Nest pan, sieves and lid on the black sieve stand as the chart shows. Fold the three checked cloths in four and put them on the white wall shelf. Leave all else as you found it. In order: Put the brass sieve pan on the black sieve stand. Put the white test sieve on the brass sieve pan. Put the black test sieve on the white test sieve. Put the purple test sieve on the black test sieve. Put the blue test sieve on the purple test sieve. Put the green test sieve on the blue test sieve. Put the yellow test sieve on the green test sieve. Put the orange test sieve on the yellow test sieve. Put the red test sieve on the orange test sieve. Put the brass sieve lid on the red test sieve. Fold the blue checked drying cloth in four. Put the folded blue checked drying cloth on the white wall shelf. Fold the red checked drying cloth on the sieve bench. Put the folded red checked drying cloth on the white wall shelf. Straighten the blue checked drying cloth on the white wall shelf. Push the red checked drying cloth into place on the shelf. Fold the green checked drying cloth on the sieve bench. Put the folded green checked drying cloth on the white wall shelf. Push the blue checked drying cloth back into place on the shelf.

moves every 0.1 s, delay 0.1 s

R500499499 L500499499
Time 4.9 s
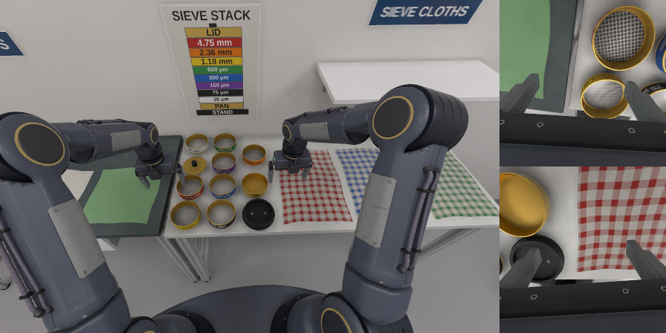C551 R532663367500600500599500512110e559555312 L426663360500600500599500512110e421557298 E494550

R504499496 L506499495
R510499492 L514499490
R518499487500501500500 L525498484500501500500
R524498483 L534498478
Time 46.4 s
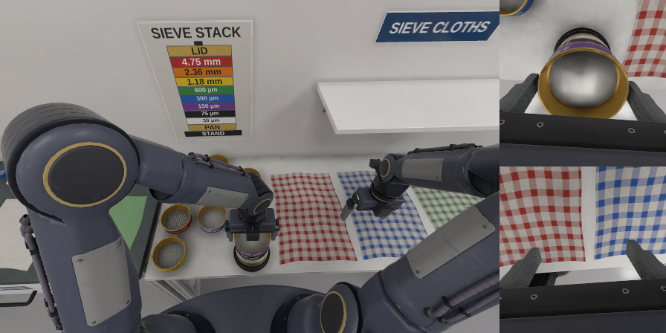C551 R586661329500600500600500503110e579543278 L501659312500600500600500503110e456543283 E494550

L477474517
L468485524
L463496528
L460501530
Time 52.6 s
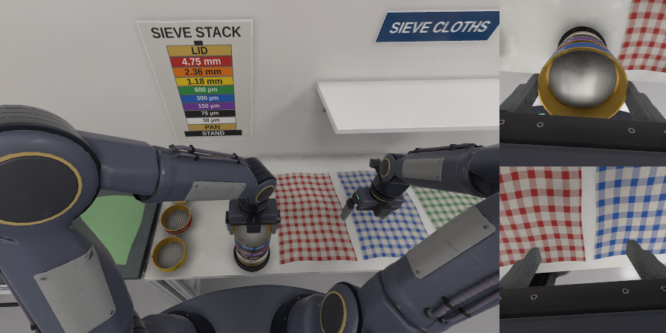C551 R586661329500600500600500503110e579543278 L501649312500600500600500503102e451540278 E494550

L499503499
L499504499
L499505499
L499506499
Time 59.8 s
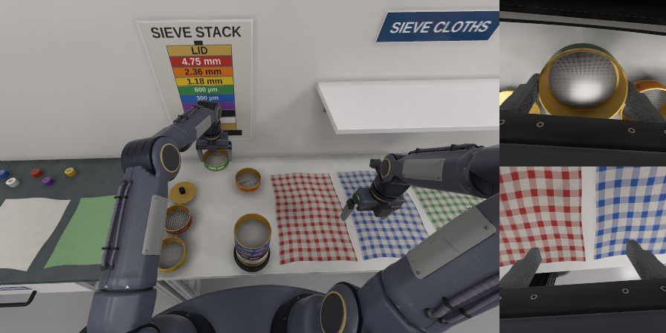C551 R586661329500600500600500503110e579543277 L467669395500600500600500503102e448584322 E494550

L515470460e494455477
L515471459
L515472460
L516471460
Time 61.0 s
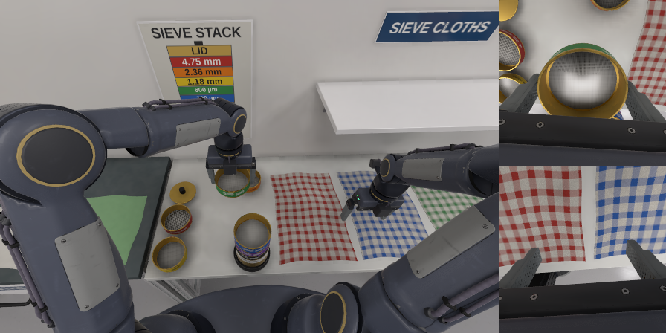C551 R586661329500600500600500503110e579543278 L488637344500600500600500503102e445545288 E494550

L520499453500500500500
L520500452
L520501452
L517503456
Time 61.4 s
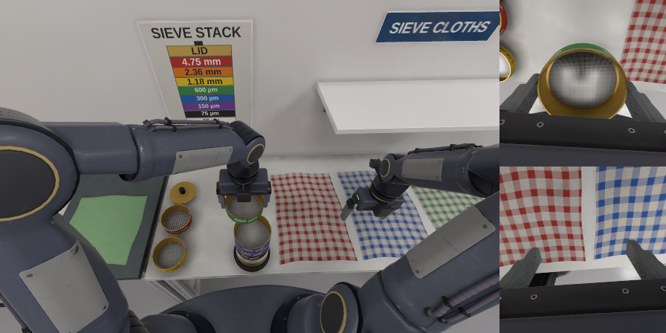C551 R586661329500600500600500503110e579543278 L498637321500600500600500503102e446539277 E494550

L512510469
L505514485
L501510495
L500503498
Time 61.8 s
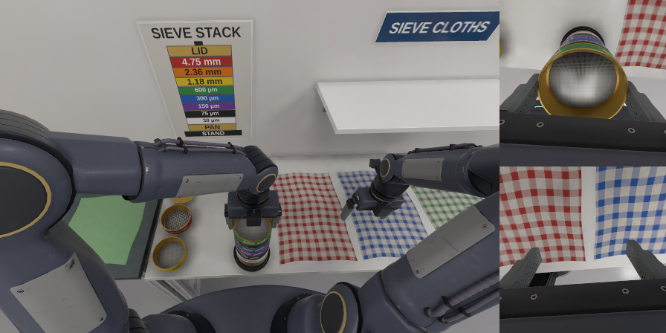C551 R586661329500600500600500503110e579543278 L501642313500600500600500503102e448539275 E494550

hold
hold
L499500499
L499502500
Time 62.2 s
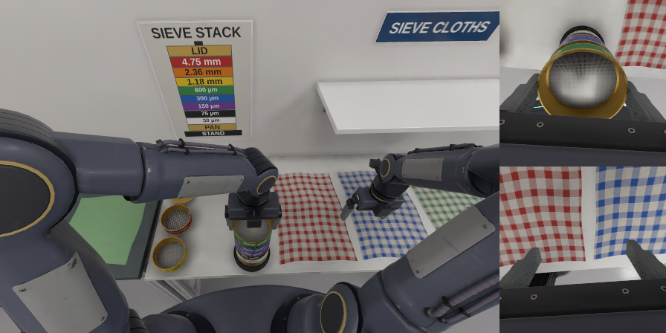C551 R586661329500600500600500503110e579543278 L501642312500600500600500503102e448539275 E494550

L498504499
L499505499
L499506499
L499505499
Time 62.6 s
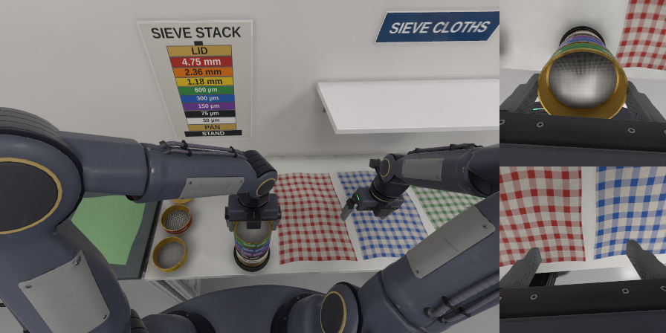C551 R586661329500600500600500503110e579543278 L501645313500600500600500503102e449540277 E494550

L499504499
L499502499
L499502499
hold
hold
L499503499500500500510
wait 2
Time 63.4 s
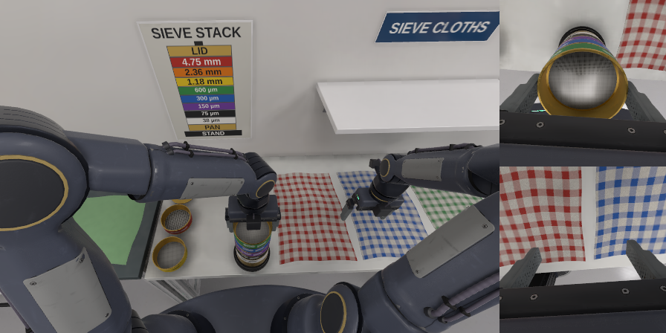C551 R586661329500600500600500503110e579543278 L501646313500600500600500503102e449540277 E494550

hold
L499502499
hold
hold
hold
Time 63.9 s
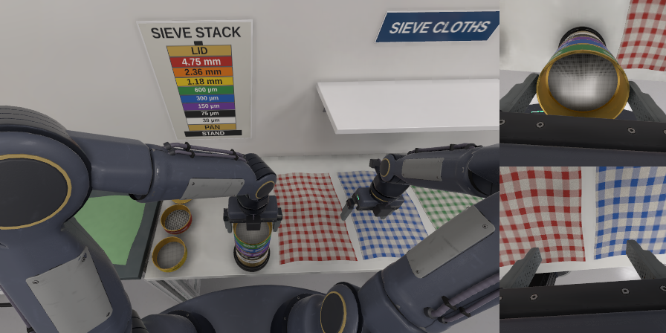C551 R586661329500600500600500503110e579543278 L501646313500600500600500503110e450540277 E494550

hold
L499487499
L497476499
L485472498
L470474497
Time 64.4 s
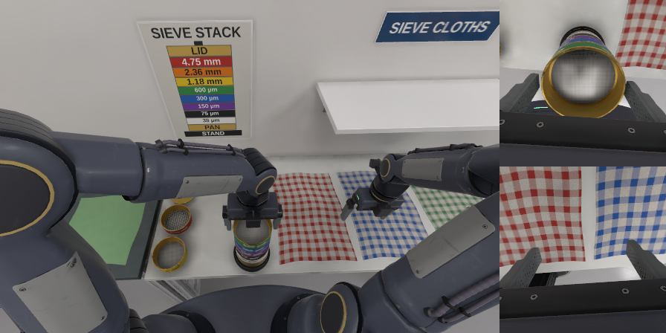C551 R586661329500600500600500503110e579543278 L500640313500600500600500503110e445538273 E494550

L457483496
L451494496
L450499496
L449501496
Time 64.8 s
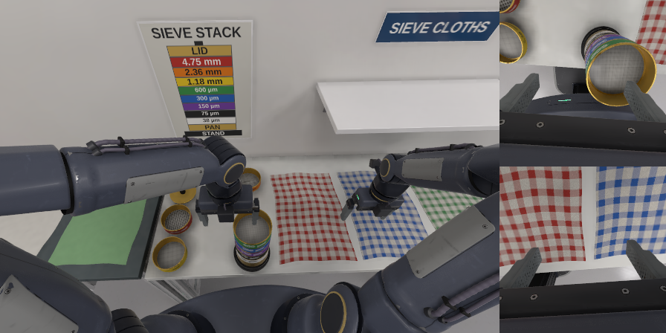C551 R586661329500600500600500503110e579543278 L482634311500600500600500503110e431537262 E494550

L449505495
L452510496
L458521497
L465532497
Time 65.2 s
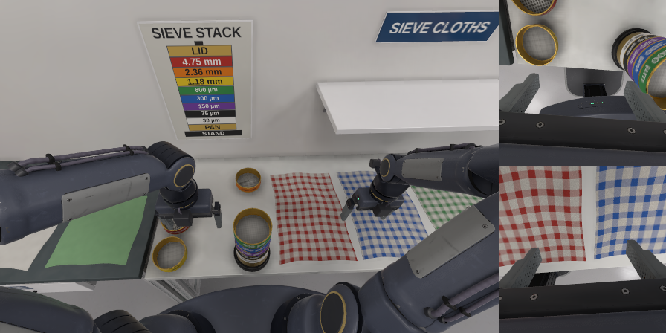C551 R586661329500600500600500503110e579543278 L462636310501600500600499503110e424537255 E494550

L469538497
L471540498
L472540498
L472542497
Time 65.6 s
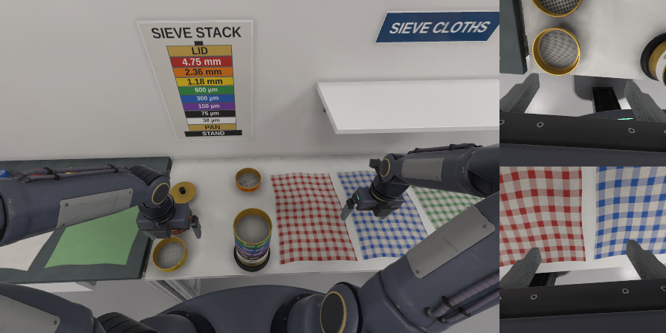C551 R586661329500600500600500503110e579543278 L446655309500600500600500503110e424539264 E494550

L476542498
L481543498
L488535498
L494523498
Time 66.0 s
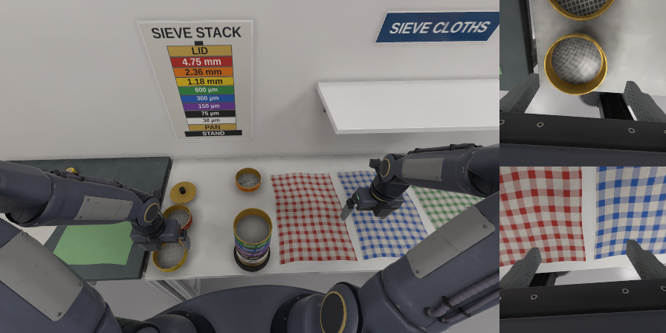C551 R586661329500600500600500503110e579543278 L438672309500600500600500503110e424543277 E494550

L497511499
L499503499
hold
hold
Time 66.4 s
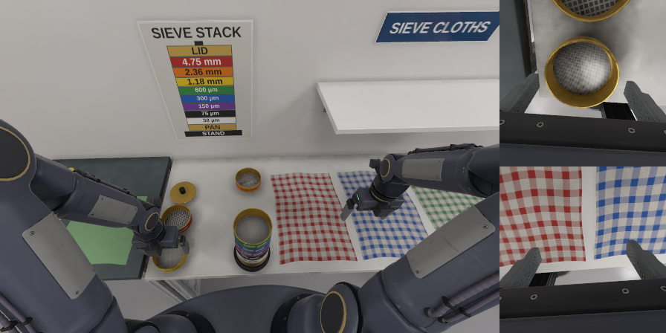C551 R586661329500600500600500503110e579543278 L436678308500600500600500503110e425546284 E494550

L499504500
L498509501
L499514501
L499517500
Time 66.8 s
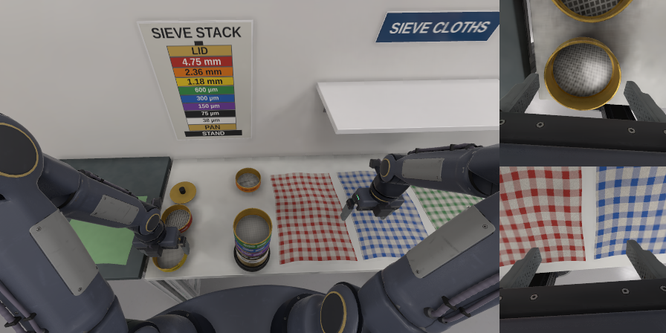C551 R586661329500600500600500503110e579543278 L436681309500600500600500503110e426547287 E494550

L499514500
L499510499
L500505499
hold
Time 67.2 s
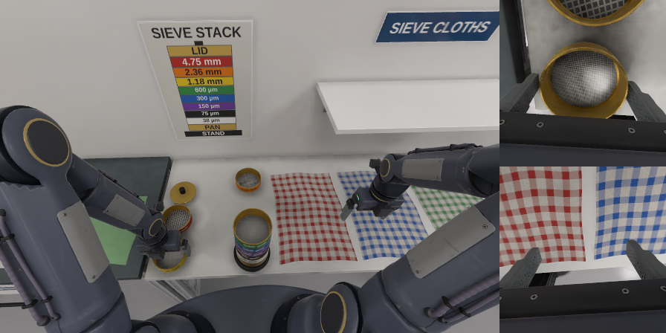C551 R586661329500600500600500503110e579543278 L435687309500600500600500503110e429552295 E494550

hold
L500499499500500500486
hold
hold
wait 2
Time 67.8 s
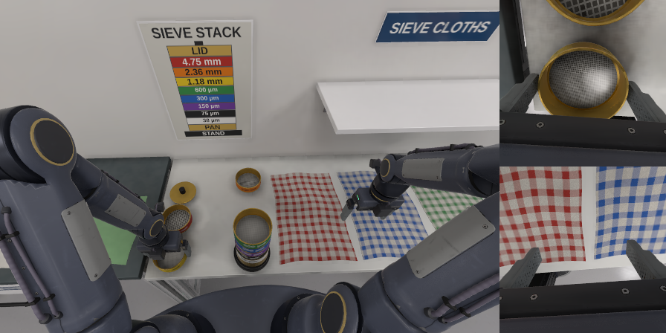C551 R586661329500600500600500503110e579543278 L435687309500600500600500503110e429552295 E494550

hold
L500500499501500500490
L500500499501500500490
L500500499500500500490
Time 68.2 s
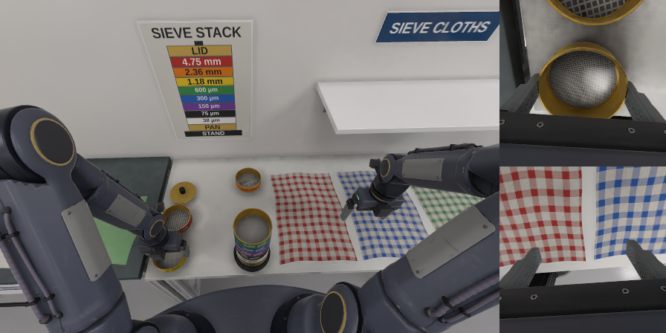C551 R586661329500600500600500503110e579543278 L436687309500600500600500503100e429552295 E494550

hold
hold
L499488500
L500475500
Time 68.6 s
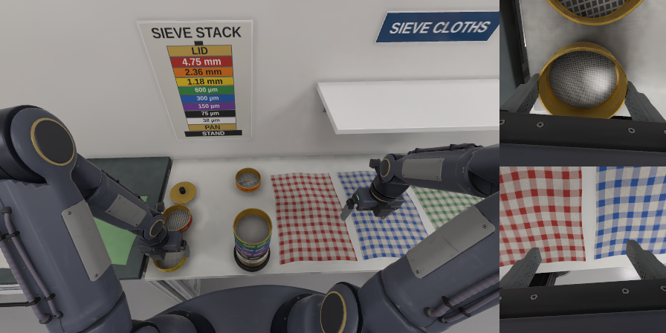C551 R586661329500600500600500503110e579543278 L436687309500600500600500503100e428550292 E494550

L503462499
L507454499
L512452499
L517452499
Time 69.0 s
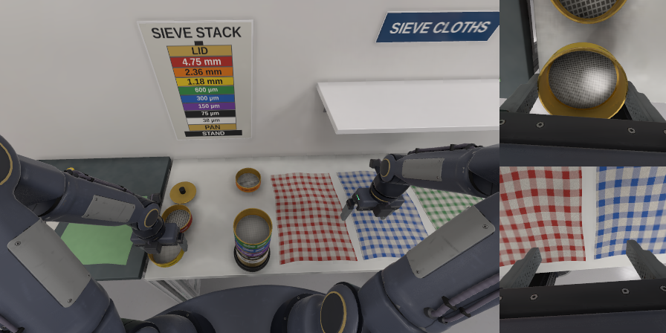C551 R586661329500600500600500503110e579543278 L437672309500600500600500503100e424543277 E494550

L519453500
L520453500
L519455499
L520455500
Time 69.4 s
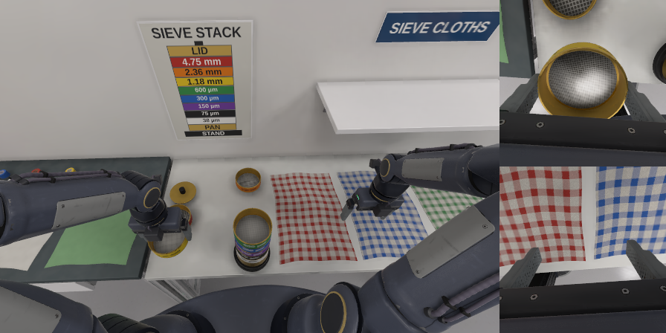C551 R586661329500600500600500503110e579543278 L445651309500600500600500503100e422538258 E494550

L523457501
L528460501
L537473501
L545486501
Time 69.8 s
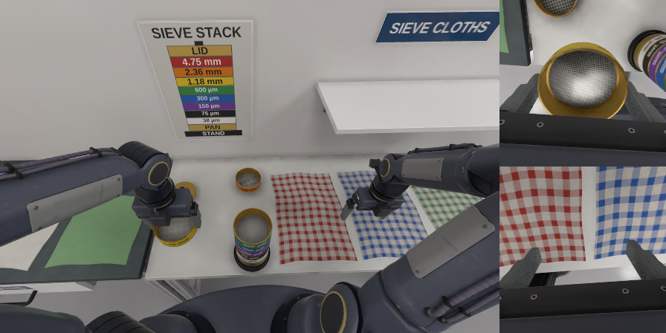C551 R586661329500600500600500503110e579543278 L455633310500600500600500503100e421538249 E494550

L549495502
L549499502
L550500502
L550500502
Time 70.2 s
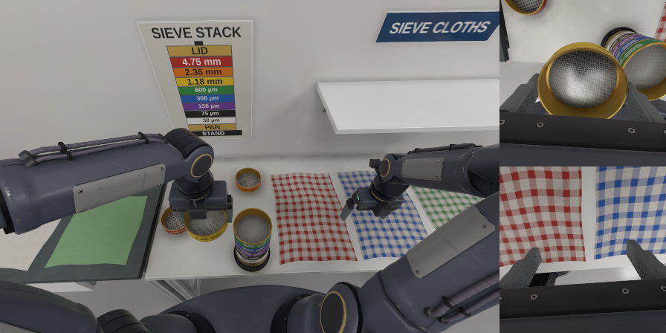C551 R586661329500600500600500503110e579543278 L476629311499600500600501503100e428537259 E494550

L549501501
L546504501
L530510501
L514514500
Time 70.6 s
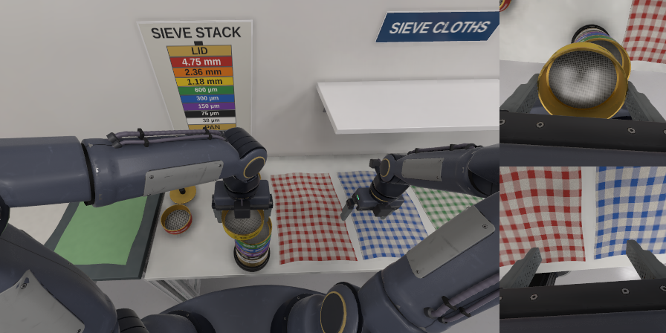C551 R586661329500600500600500503110e579543278 L499631312499600500600501503100e443538272 E494550

L503510500
L499503499
hold
hold
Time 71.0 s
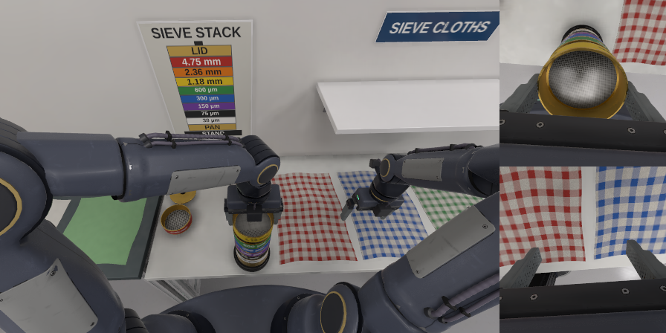C551 R586661329500600500600500503110e579543278 L501635312500600500600500503100e445538273 E494550

L499501499
L499502499
L498504499
L498505499
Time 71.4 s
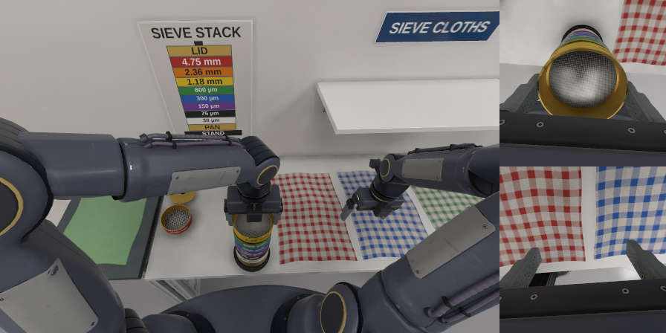C551 R586661329500600500600500503110e579543278 L501635312500600500600500503100e445538273 E494550

L499505499
L499505499
L499504499
L499503499
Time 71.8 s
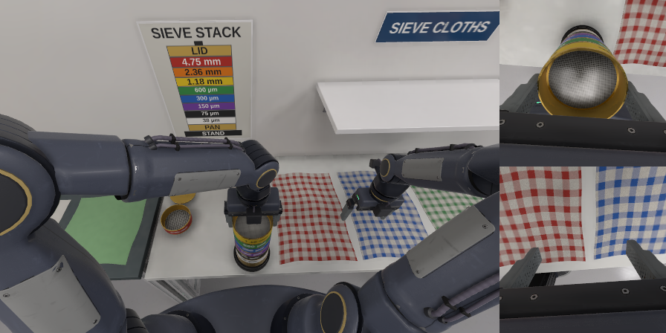C551 R586661329500600500600500503110e579543278 L501638312500600500600500503100e446539274 E494550

hold
hold
L499503499500500500510
hold
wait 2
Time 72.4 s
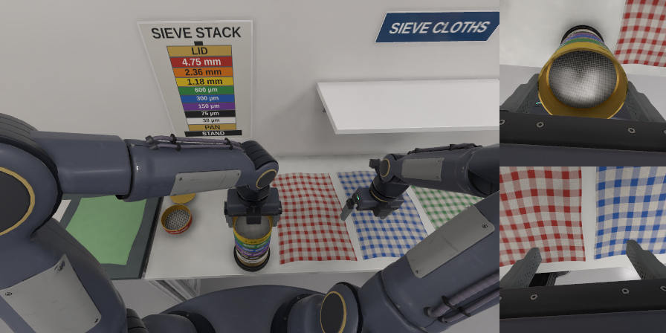C551 R586661329500600500600500503110e579543278 L501638313500600500600500503100e446539275 E494550

L500500499
hold
hold
hold
L499488499
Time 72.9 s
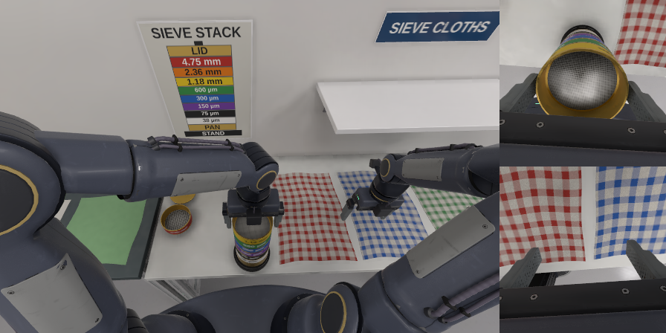C551 R586661329500600500600500503110e579543278 L501639312500600500600500503110e446539275 E494550

L499476501
L498471512
L498473527
L497484540
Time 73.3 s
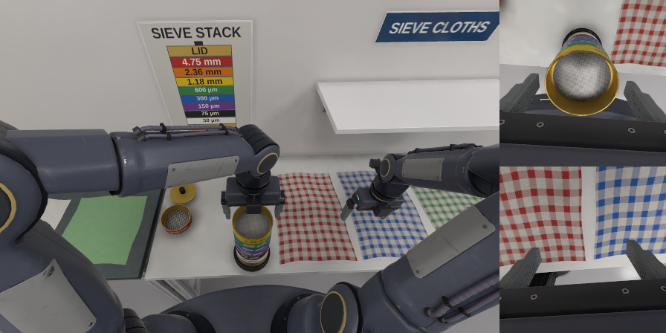C551 R586661329500600500600500503110e579543278 L501629317500600500600500503110e444538273 E494550

L496495546
L496500547
L496500549
L497505546
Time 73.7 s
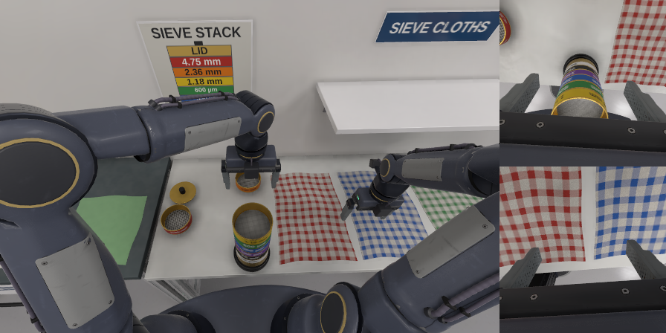C551 R586661329500600500600500503110e579543278 L500627337500600499600500503110e447542282 E494550

L497512544
L497522540
L497532534
L497537530
